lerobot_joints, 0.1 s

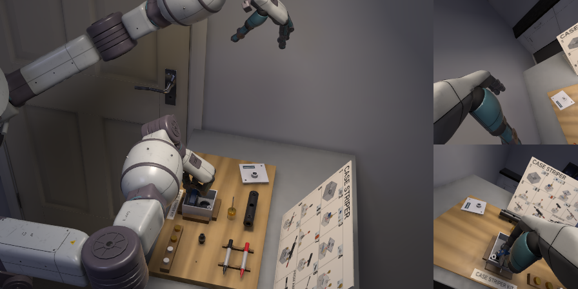R joints 137 32 -95 111 69 -88 106, 738 -2 87, -6 17 -98, 91 -40 -13, 2, tips 22 43 153, 24 74 155, 9 56 79. L joints 150 12 -67 37 53 -105 9, 940 194 477, -16 34 -93, -99 -4 16, 119, tips 21 14 152, 30 -130 154, 6 -130 154. Torso joints 293. Base. Camera 548 -1090 1157, 17 76 -63, 98 -17 6
{"right_j1.pos": 137.0, "right_j2.pos": 32.2, "right_j3.pos": -95.0, "right_j4.pos": 110.9, "right_j5.pos": 69.0, "right_j6.pos": -88.0, "right_j7.pos": 105.9, "right_grip.pos": 2, "right_thumb_x.pos": 21.9, "right_thumb_y.pos": 42.5, "right_thumb_z.pos": 152.9, "right_index_x.pos": 23.9, "right_index_y.pos": 73.9, "right_index_z.pos": 154.8, "right_middle_x.pos": 8.6, "right_middle_y.pos": 56.1, "right_middle_z.pos": 78.6, "left_j1.pos": 149.6, "left_j2.pos": 11.6, "left_j3.pos": -66.7, "left_j4.pos": 37.3, "left_j5.pos": 52.8, "left_j6.pos": -105.2, "left_j7.pos": 9.1, "left_grip.pos": 100, "left_thumb_x.pos": 21.4, "left_thumb_y.pos": 13.5, "left_thumb_z.pos": 151.9, "left_index_x.pos": 29.9, "left_index_y.pos": -129.6, "left_index_z.pos": 153.6, "left_middle_x.pos": 5.8, "left_middle_y.pos": -130.1, "left_middle_z.pos": 154.5, "t1.pos": 292.8, "forward.pos": 0.0, "left.pos": 0.0, "turn_left.pos": 0.0}

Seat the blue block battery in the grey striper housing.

{"right_j1.pos": 136.6, "right_j2.pos": 32.5, "right_j3.pos": -94.4, "right_j4.pos": 110.0, "right_j5.pos": 70.5, "right_j6.pos": -87.7, "right_j7.pos": 105.3, "right_grip.pos": 0, "right_thumb_x.pos": 25.0, "right_thumb_y.pos": 60.6, "right_thumb_z.pos": 146.8, "right_index_x.pos": 27.7, "right_index_y.pos": 56.1, "right_index_z.pos": 148.2, "right_middle_x.pos": 8.6, "right_middle_y.pos": 56.1, "right_middle_z.pos": 78.5, "left_j1.pos": 149.6, "left_j2.pos": 11.6, "left_j3.pos": -66.7, "left_j4.pos": 37.2, "left_j5.pos": 52.8, "left_j6.pos": -105.2, "left_j7.pos": 9.1, "left_grip.pos": 100, "left_thumb_x.pos": 21.4, "left_thumb_y.pos": 13.5, "left_thumb_z.pos": 151.9, "left_index_x.pos": 29.9, "left_index_y.pos": -129.6, "left_index_z.pos": 153.6, "left_middle_x.pos": 5.8, "left_middle_y.pos": -130.1, "left_middle_z.pos": 154.5, "t1.pos": 292.8, "forward.pos": 0.1, "left.pos": 0.0, "turn_left.pos": 0.0}
